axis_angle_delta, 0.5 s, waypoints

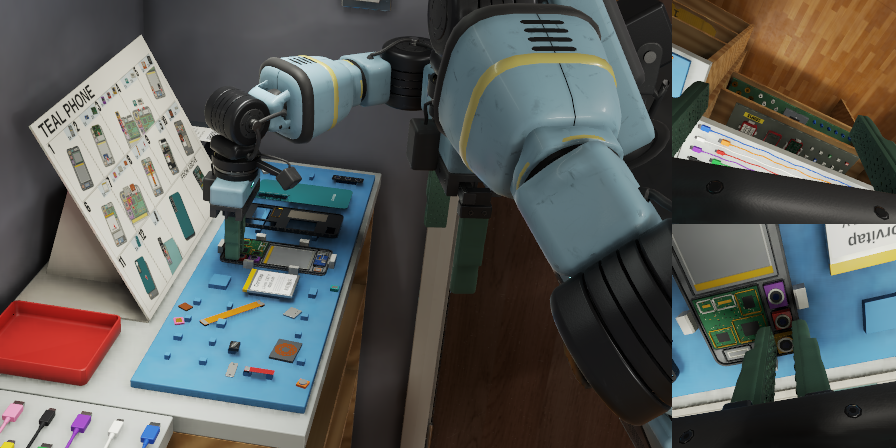R 506 -392 32, -1 0 -100, 26 96 0, 14. L 330 157 335, 0 0 -100, 0 100 0, 110. Base. Camera 538 923 744, -12 -88 -45, -99 10 7

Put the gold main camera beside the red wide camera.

right position: 0.0 0.0 -0.3; rotation: -0.37 -0.93 0.01 0.5; gripper: 1.8
left position: 0.0 0.0 0.0
base: 0.0 0.0 0.0
